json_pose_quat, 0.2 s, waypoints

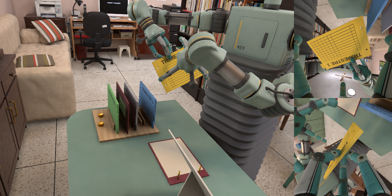R 416 -192 308, -24 66 -71, -50 -71 -49, 2, tips 0 -14 146, 4 4 145, -6 4 144. L 428 -97 301, -50 -71 -50, 84 -23 -50, 142, tips 0 104 131, 90 -52 133, -90 -52 133. Base. Camera 1059 447 567, -57 -68 -46, -78 62 7
{"right": {"position": [0.416, -0.192, 0.308], "rotation": [0.319, -0.902, 0.206, 0.204], "gripper": 0.002, "thumb": [0.000, -0.014, 0.146], "index": [0.004, 0.004, 0.145], "middle": [-0.006, 0.004, 0.144]}, "left": {"position": [0.428, -0.097, 0.301], "rotation": [0.087, 0.613, 0.613, -0.491], "gripper": 0.142, "thumb": [0.000, 0.104, 0.131], "index": [0.090, -0.052, 0.133], "middle": [-0.090, -0.052, 0.133]}, "base": [0.000, 0.000, 0.000]}

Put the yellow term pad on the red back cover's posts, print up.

{"right": {"position": [0.416, -0.192, 0.309], "rotation": [0.321, -0.902, 0.206, 0.205], "gripper": 0.019, "thumb": [0.000, 0.009, 0.132], "index": [-0.021, -0.012, 0.122], "middle": [0.018, -0.010, 0.124]}, "left": {"position": [0.425, -0.104, 0.296], "rotation": [0.095, 0.618, 0.604, -0.493], "index": [0.091, -0.052, 0.133], "middle": [-0.091, -0.052, 0.133]}}
